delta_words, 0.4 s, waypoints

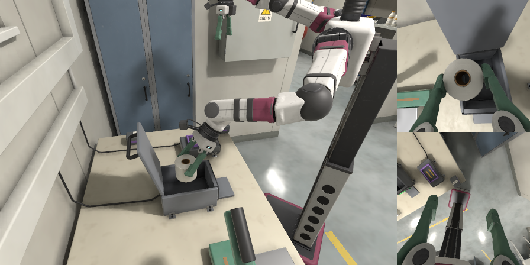R 117 209 1104, 0 100 0, 54 0 84, 100. L -40 496 540, -55 81 -19, -32 0 95, 71. Camera 700, 0 57 82, 100 0 0

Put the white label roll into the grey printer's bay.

R right 0 L left 21 down 43 away 36 tipaway 0 close 10
